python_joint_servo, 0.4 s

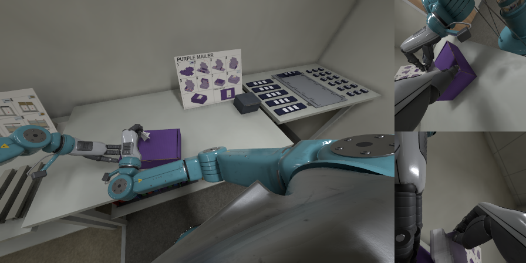R joints 48 -4 -79 74 -60 -105 90, 558 -29 152, 76 -45 -47, 40 -24 88, 0, tips 15 38 124, 21 47 124, 4 47 124. L joints 99 28 -119 71 -46 41 86, 580 134 73, 33 3 -94, 27 95 13, 31, tips 55 -104 74, 27 -145 95, 4 -155 101. Torso joints 288. Base. Head -33 50. Camera 139 -42 559, 54 -35 -77, -54 -84 0
right.servo_j([0.843, -0.073, -1.373, 1.295, -1.055, -1.832, 1.562])
right.gripper.move(0.000)
right.move_thumb(0.015, 0.038, 0.124)
right.move_index(0.021, 0.047, 0.124)
right.move_middle(0.004, 0.047, 0.124)
left.servo_j([1.727, 0.496, -2.081, 1.246, -0.811, 0.708, 1.506])
left.gripper.move(0.031)
left.move_thumb(0.055, -0.104, 0.074)
left.move_index(0.027, -0.145, 0.095)
left.move_middle(0.004, -0.155, 0.101)
torso.move(0.288)
base.move(0.000, 0.000, 0.000)
head.move(-0.576, 0.872)

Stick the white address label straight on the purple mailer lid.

right.servo_j([0.904, -0.073, -1.411, 1.281, -0.982, -1.850, 1.579])
right.move_thumb(0.019, 0.051, 0.119)
right.move_index(0.020, 0.039, 0.122)
right.move_middle(0.004, 0.045, 0.123)
left.servo_j([1.736, 0.476, -2.109, 1.244, -0.835, 0.695, 1.535])
left.gripper.move(0.027)
left.move_thumb(0.056, -0.104, 0.075)
left.move_index(0.027, -0.142, 0.099)
left.move_middle(0.008, -0.148, 0.107)
